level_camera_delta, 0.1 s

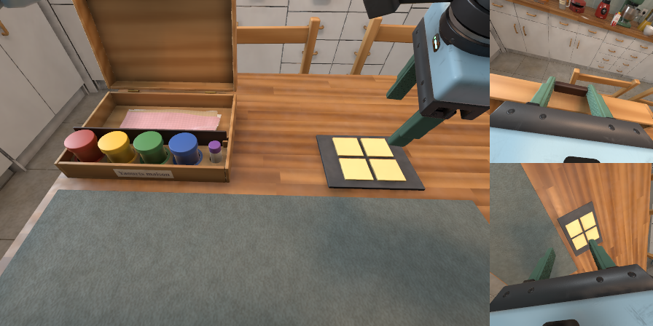R 206 190 246, 6 95 30, 20 -31 93, 65. L -198 78 625, 3 47 88, 100 0 -4, 60. Base. Head 0 50. Camera 403, 0 77 64, 100 0 0

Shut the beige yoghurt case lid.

R500500500 L500495476495500500490 B500500500
